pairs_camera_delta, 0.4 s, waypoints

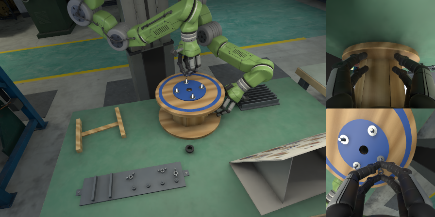R 114 -162 811, 10 73 68, -64 -48 60, 0, tips 18 -5 145, 18 4 145, -18 6 146, -18 -6 146. L 246 -8 875, -62 58 52, 4 69 -72, 60, tips 18 38 146, 18 -38 147, -18 -38 147, -18 38 147. Base. Camera 660, -9 -72 -68

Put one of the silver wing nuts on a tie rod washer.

R: position x=-16 y=+18 z=-5 rotation rx=+0.1 ry=+0.0 rz=+0.0 thumb thumb_x=+0 thumb_y=+29 thumb_z=-22 index index_x=+0 index_y=-42 index_z=-36 middle middle_x=+0 middle_y=-45 middle_z=-38 ring ring_x=+0 ring_y=+45 ring_z=-38 | L: position x=-1 y=+3 z=+4 rotation rx=-0.1 ry=-0.1 rz=+0.1 grip=+2 thumb thumb_x=+2 thumb_y=+4 thumb_z=+1 index index_x=+0 index_y=+2 index_z=+1 | base forward=+0 left=+0 turn_left=+0.0
